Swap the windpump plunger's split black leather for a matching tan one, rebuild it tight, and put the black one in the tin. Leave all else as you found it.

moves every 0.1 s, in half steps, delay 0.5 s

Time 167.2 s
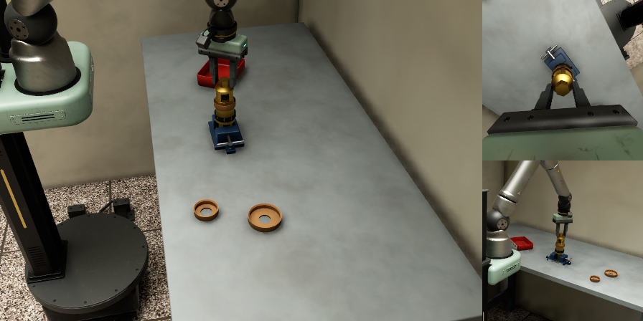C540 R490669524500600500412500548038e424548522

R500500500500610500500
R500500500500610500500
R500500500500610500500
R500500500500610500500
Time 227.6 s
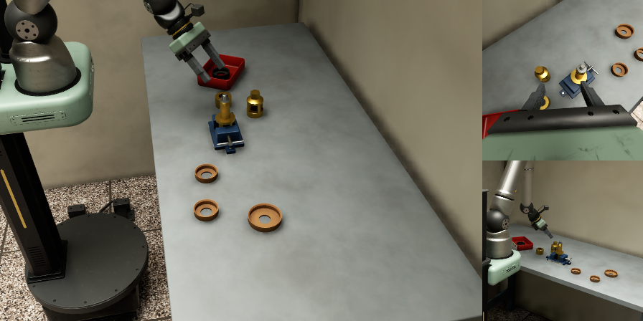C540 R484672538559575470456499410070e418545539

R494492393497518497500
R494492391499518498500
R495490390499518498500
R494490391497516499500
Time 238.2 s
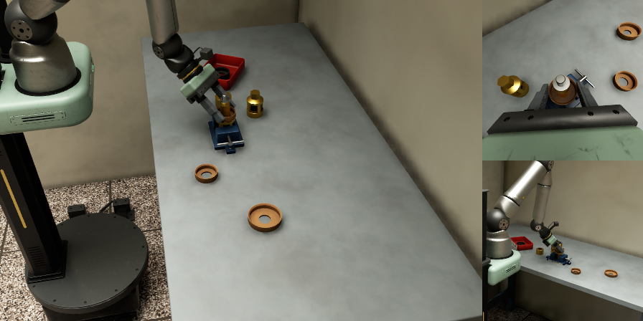C540 R492692523565570470458500409055e443562527

hold
R501482502
R501460504500498500500
R500432506500494500500
R499414511501492502500
R493414525501490502500
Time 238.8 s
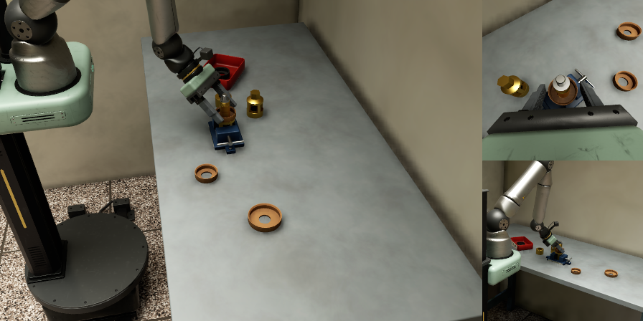C540 R492692523565570470458500409068e443562527

R491432545500486500500
R488482562500484500500
R486528576501484502500
R485556580501484502500
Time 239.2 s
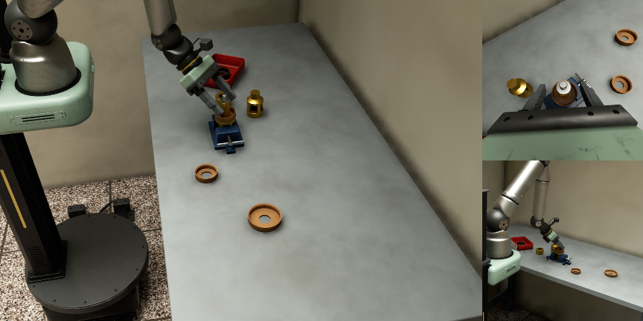C540 R492683524565570471460500408068e435555528

R482564579502484499500
R482568579502484499500
R483566574501486502500
R486554563500490500500
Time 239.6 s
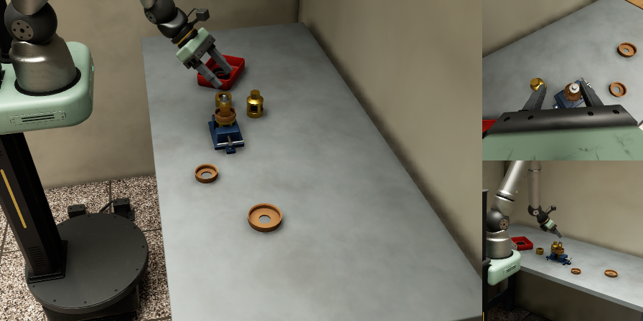C540 R490670533567571478469500405068e420545532

R489540545500494500500
R492524528500496500500
R496512516
R500506506
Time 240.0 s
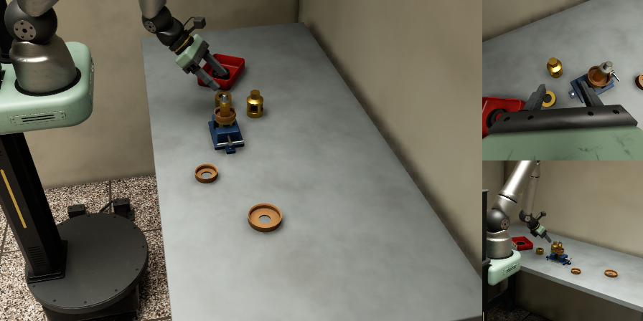C540 R486684550569571487481500402068e434555538

hold
R500500500
hold
hold
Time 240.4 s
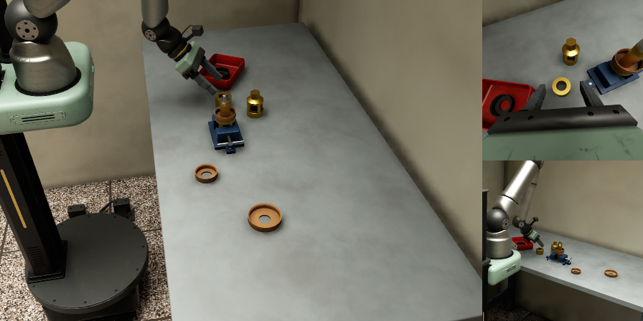C540 R484693561569571490487500401068e443563545

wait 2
R514512498500498500494
R529526497
R528540496
R518546499
R508536498
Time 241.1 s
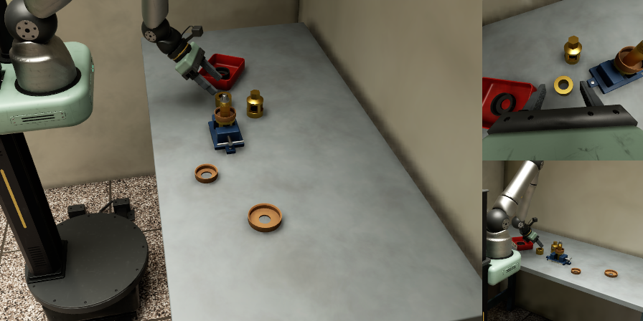C540 R484694562570571491487500401068e444564545

R502520499
hold
hold
R500500500500500500460
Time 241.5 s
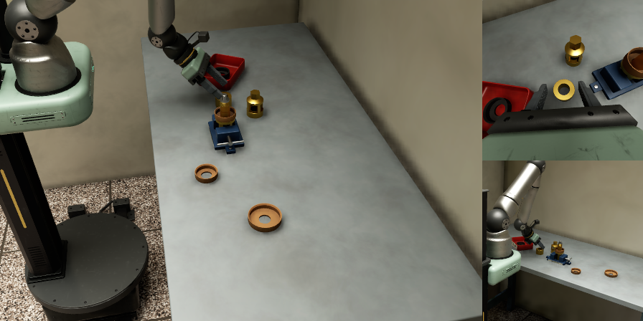C540 R488699562570571491488500401062e449569545

R500500500500500500460
R500500500500500500460
R501500502500500500490
R501500502501500502490
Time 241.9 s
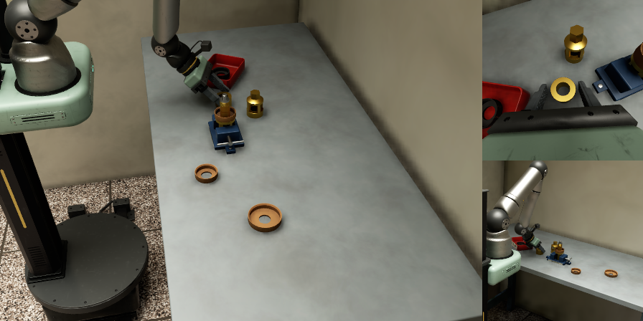C540 R489704561570571491488500401062e453575545

R500500500500500500490
hold
hold
R500500500
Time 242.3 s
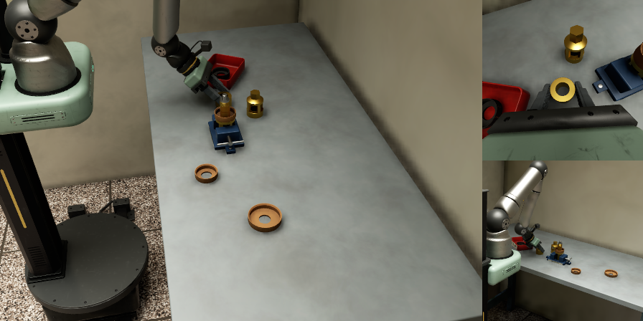C540 R489704561570571491488500401048e453575545

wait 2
R500482500500502500500
R499460498
R501432491500506500500
R502414479500512500500
R501408464500514500500
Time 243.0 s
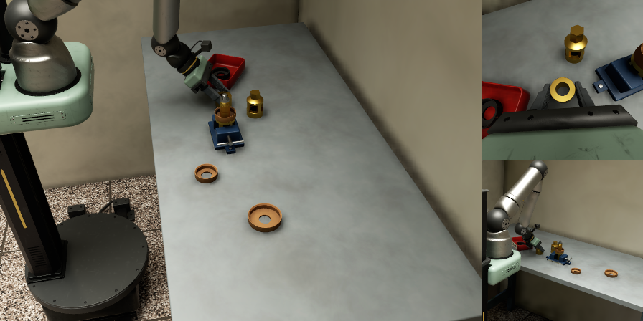C540 R489704561570571491488500401048e453575545

R501412449500516500500
R505422434499518498500
R505434423499516498500
R506444412500516500500
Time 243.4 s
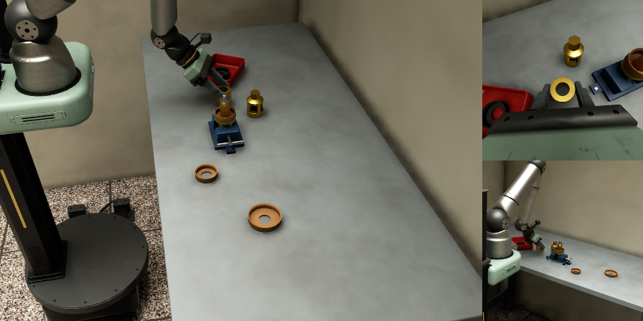C540 R489696560569572489485500401048e446567544

R506452410500516500500
R506466412500516500500
R507486420499512498500
R505514448499508498500
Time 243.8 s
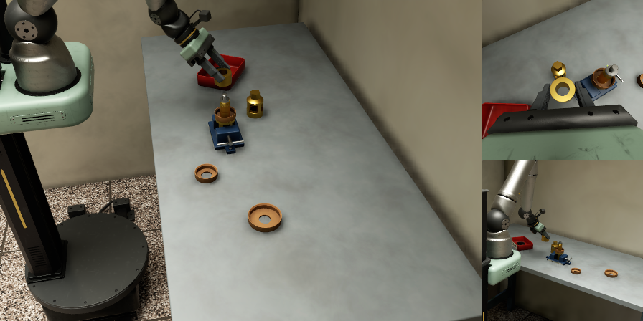C540 R490677550567572481473500404048e428550539

R501534477
R500530494
R499516498
R498506501
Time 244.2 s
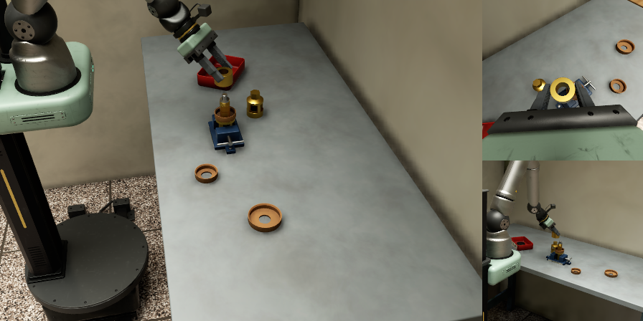C540 R491667531564572474462500407048e417544533

hold
hold
hold
R500500500
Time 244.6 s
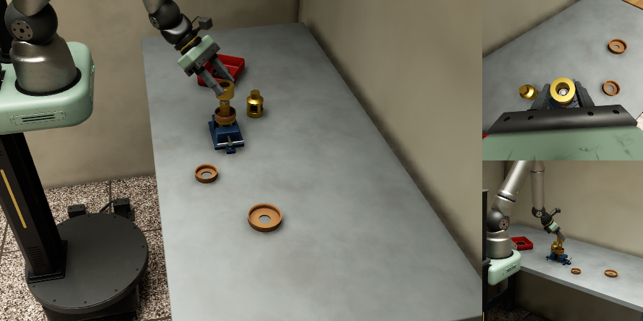C540 R492672523564571471459500409048e422546530

hold
hold
hold
hold
hold
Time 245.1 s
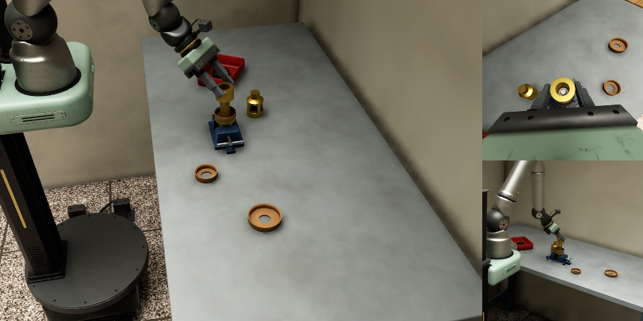C540 R492673523564571471459500409048e423547529

R498502501
R498504501
R500506500
R500508500
R500508500
R500508500
R501510502
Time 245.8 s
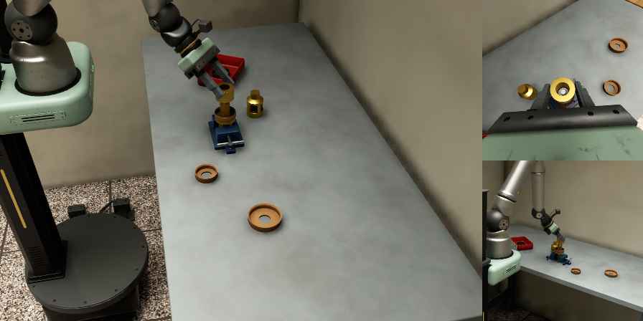C540 R492674523564571471459500409048e424547529

R501510502
R500510500
R498510501
R498510501
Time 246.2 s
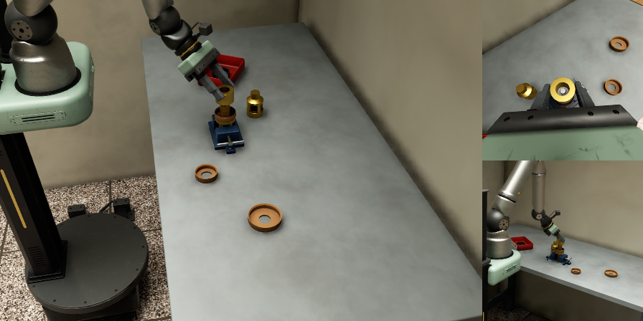C540 R492676523564571471459500409048e426549529

R500508500
R500508500
R500510500
R499510503
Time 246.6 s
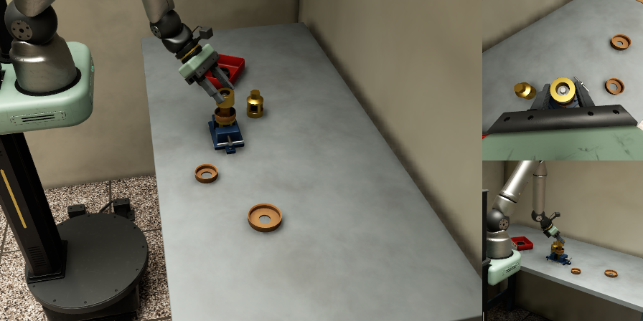C540 R492678523564571471459500409048e429550528

R501510502
R501510502
R501510502
R501510502
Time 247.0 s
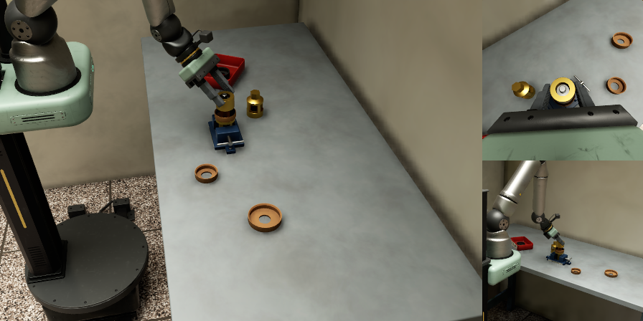C540 R492681523564571471459500409048e431552528

R500510500500500500500
R500510500
R500510500
R500510500
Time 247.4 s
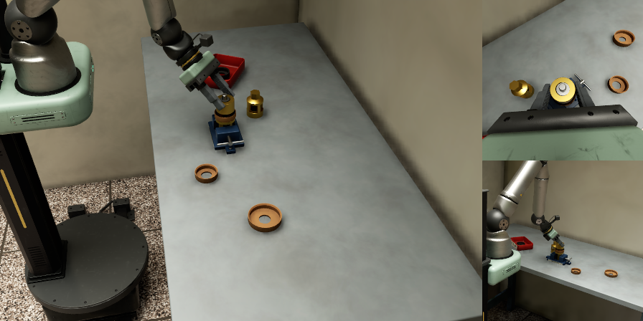C540 R492683523564571471459500409048e434554528

R498508501
R498510501
R500508500
R500498500
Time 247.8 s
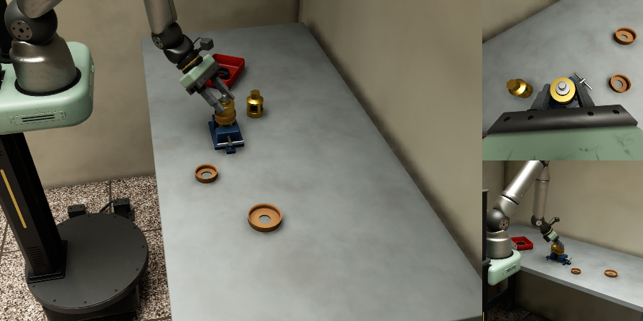C540 R492686523564571471459500409048e436556527

hold
hold
hold
hold
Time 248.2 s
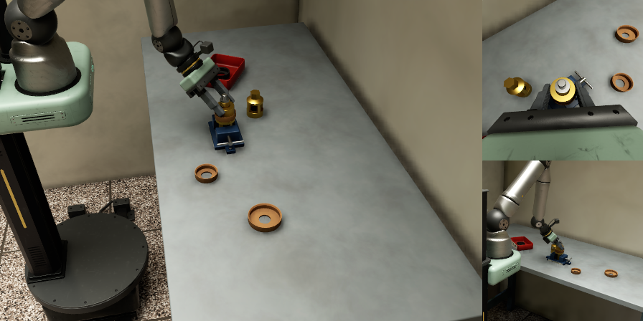C540 R492688523564571471459500409048e438558527

hold
R500500500500500500514
hold
hold
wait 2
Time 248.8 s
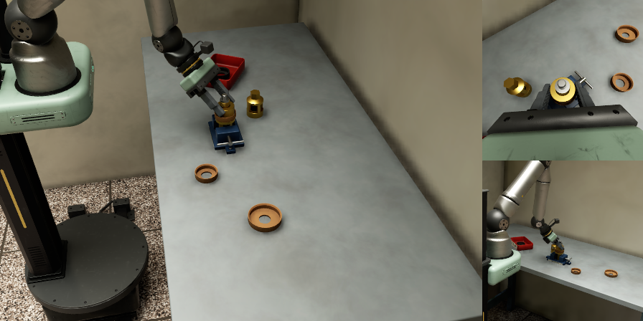C540 R492688523564571471459500409048e438558527

hold
R500482500
R499460498500502500500
R496434493500506500500
R492422481500510500500
R482438455500512500500
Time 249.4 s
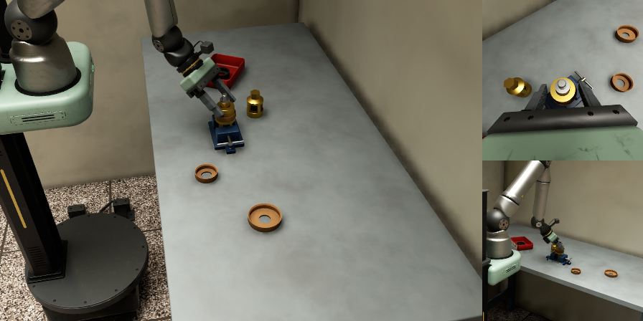C540 R492688523564571471459500409062e438558527

R474470430500516500508
R471510419500518500500
R468540416500520500500
R468554416500522500500
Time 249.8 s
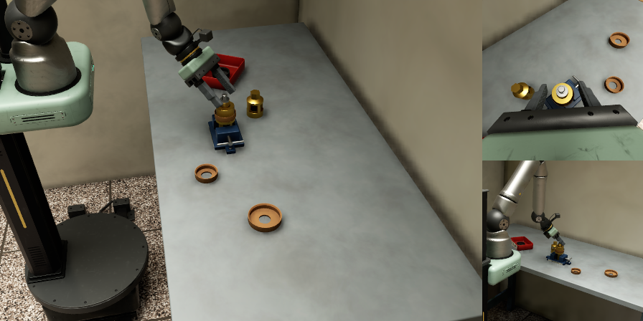C540 R491677522563571469456500410062e430551529

R468556418500520500500
R470562423500518500500
R473566433500516500500
R480562456500512500500
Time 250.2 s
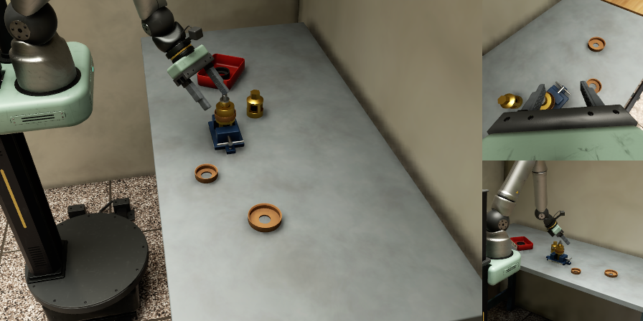C540 R485674507559571462445500416070e420546526

R488550474500508500500
R496534487
R498518494498502501500
R498508501
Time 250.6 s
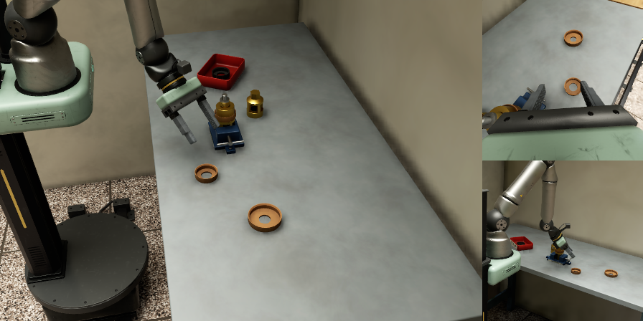C540 R479687490552572454434500425070e431554515

hold
R500500500
hold
hold
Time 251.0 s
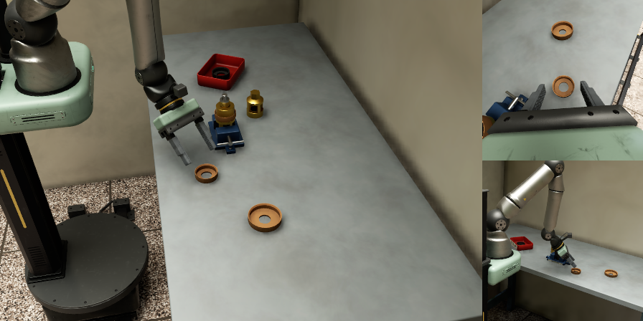C540 R477696484550571451430500429070e440564508

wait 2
R512512490502500499497
R521526481502500499496
R519540481
R511544488
R505536494
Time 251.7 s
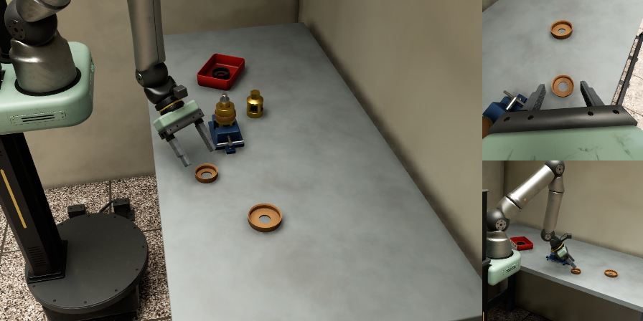C540 R476697484550571451430500429070e442565508

R504520499
R501508502
hold
hold
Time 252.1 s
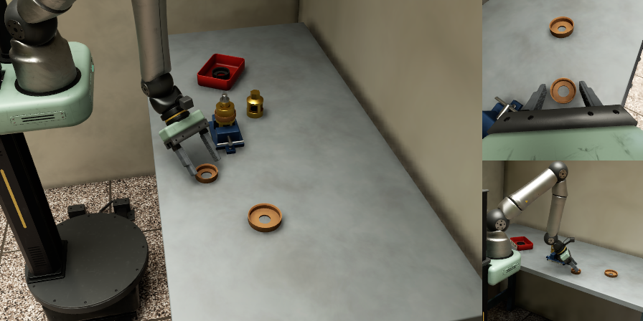C540 R480704481550572451430500429066e445570505

R500500500501500502497
R500500500501500502496
hold
R500500500500500500497
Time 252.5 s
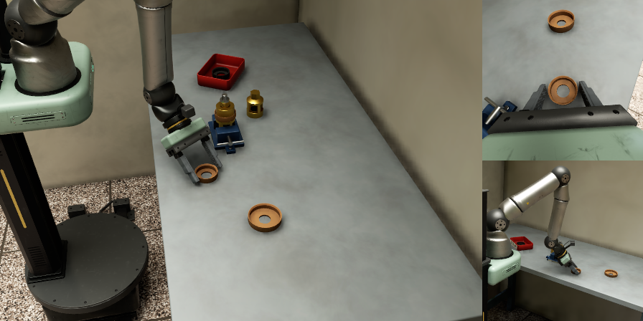C540 R480708481550572451430501429066e449575503

hold
R500500500500500500497
hold
hold
R500500500500500500497
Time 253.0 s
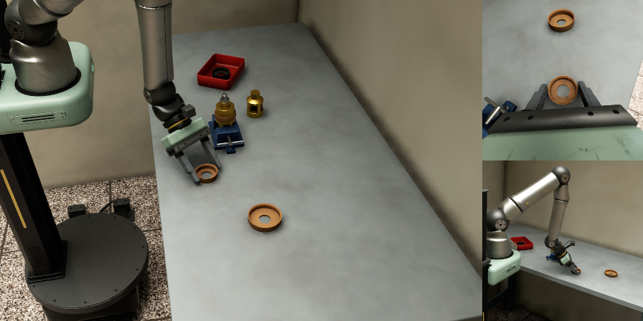C540 R480708481549572451430500429062e448575503

hold
R500500500500500500496
R500500500500500500509
hold
R500500500500500500497
hold
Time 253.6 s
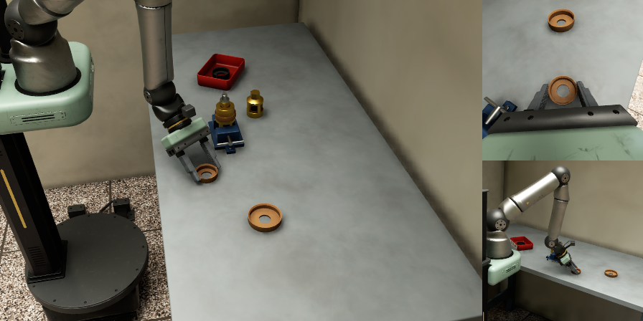C540 R480708481549572451430500429055e448575503

hold
R500500500500500500496
R500500500500500500509
hold
hold
R500500500500500500520
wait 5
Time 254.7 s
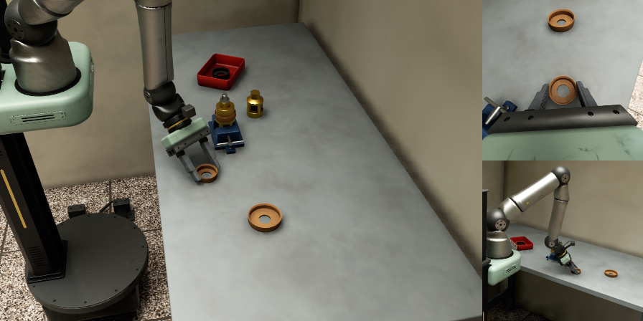C540 R480708481549572451430500429068e448575503

R500480500
R499460503
R489454512
R481460519500500500497
R482472516
R488488510
R495498506
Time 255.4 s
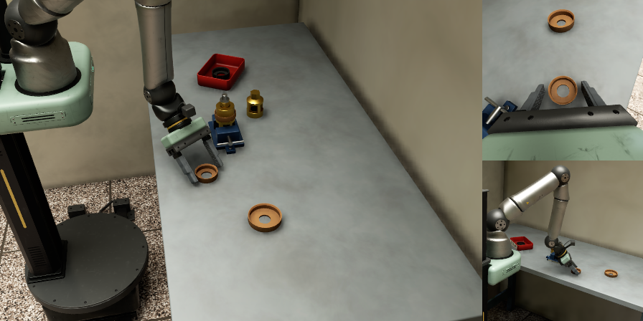C540 R480706481549572451430500429073e447574503

R499498503
hold
hold
hold
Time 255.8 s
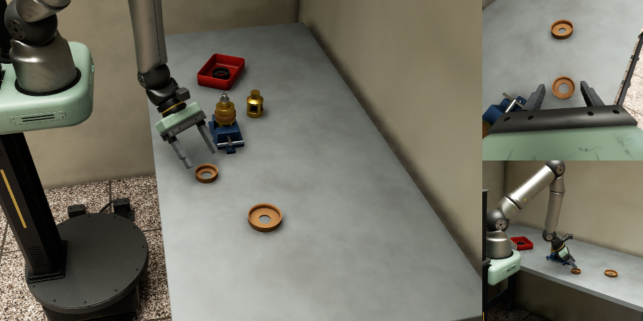C540 R477697484549572451430500429070e442565507

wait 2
R509512489500500500497
R519526480500500500496
R519540480
R513546488499500498497
R506536494
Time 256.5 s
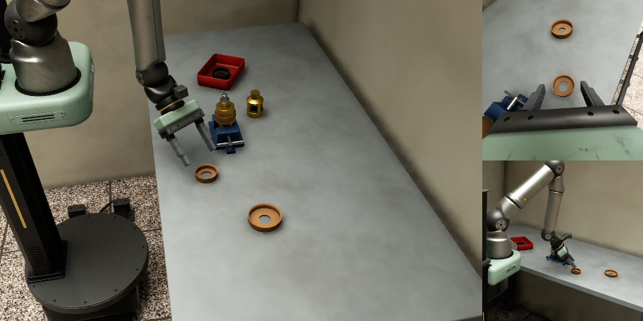C540 R477697485549572451430500429070e441565508

R504520499
R501508502
hold
R500500500
